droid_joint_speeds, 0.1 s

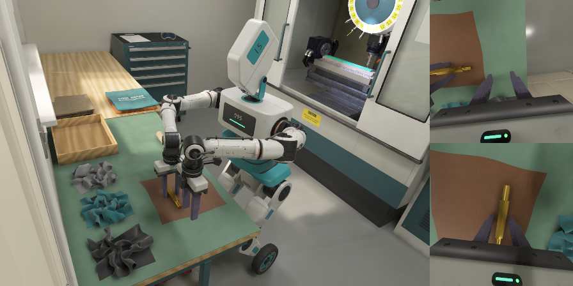R joints 96 2 -95 63 -83 88 -18, 523 22 16, 0 0 -100, 98 -19 0, 43. L joints 111 27 -107 61 110 -93 22, 582 227 112, 0 0 -100, 17 99 0, 51. Torso joints 228. Base. Camera 1052 808 837, -59 -62 -51, -75 65 8

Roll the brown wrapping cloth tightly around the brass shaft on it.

[0.11, 0.03, 0.07, 0.02, 0.06, 0.11, -0.10, 0.66, -0.01, -0.02, 0.01, 0.02, -0.03, 0.05, -0.01, 0.60, 0.000, 0.000, 0.000, 0.00]
